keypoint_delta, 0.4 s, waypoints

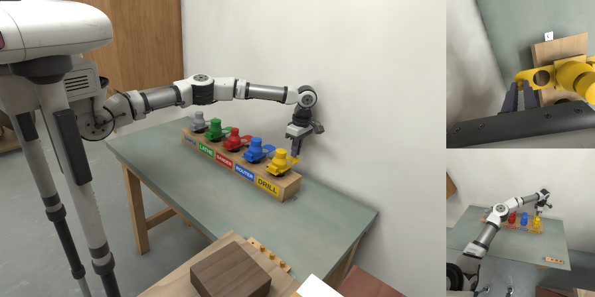R 295 520 903, 0 100 0, -72 0 -69, 12. Base. Camera 640, 2 49 87, 100 -3 0

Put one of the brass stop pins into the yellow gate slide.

R500510500491500492509500508 B501500500
